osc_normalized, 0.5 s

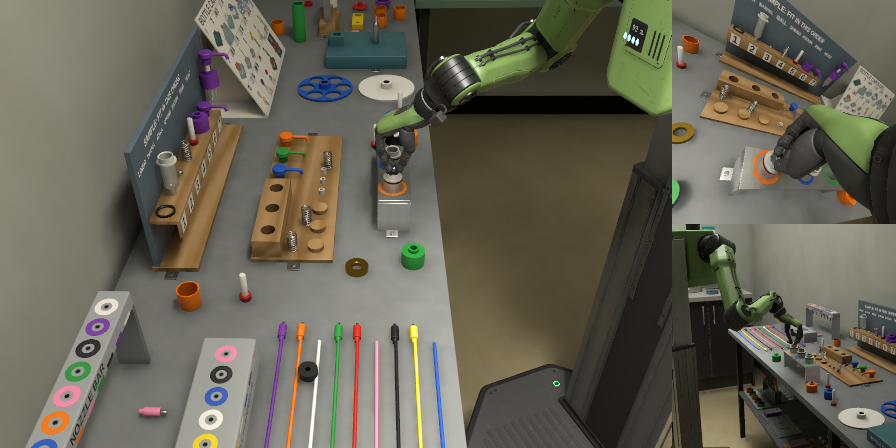R 330 -343 133, 0 0 -100, 68 -73 0, 3, tips 15 36 124, 24 54 125, 6 54 126, -10 41 62. Base. Camera 806 651 857, -26 -74 -62, -93 35 -3

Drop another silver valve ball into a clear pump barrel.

[0.034, -0.008, 0.081, -0.001, -0.001, -0.108, 0.73, -0.002, -0.056, 0.007, 0.004, 0.059, 0.004, 0.000, 0.063, 0.005, 0.000, 0.000, 0.012, 0.000, 0.000, 0.000]
